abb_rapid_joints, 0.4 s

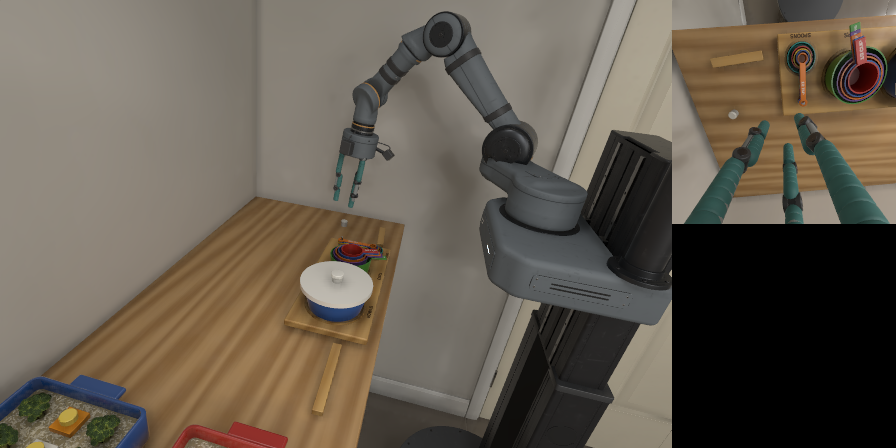R joints 66 -48 36 106 -4 40 -71, 507 -242 160, 10 4 -99, -62 78 -3, 46. Torso joints 903. Base. Camera 315 812 608, 18 -88 -45, -97 -24 9
MoveAbsJ [65.7,-48.5,35.6,105.6,-3.6,39.5,-71.2], vmax, fine, tool0;
g_MoveTo 46.1;
Set_torso [903.0];
Set_base [0.0,0.0,0.0];

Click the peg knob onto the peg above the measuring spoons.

MoveAbsJ [62.0,-33.5,50.1,84.1,-11.4,51.8,-82.3], vmax, fine, tool0;
Set_base [-0.1,0.0,0.0];
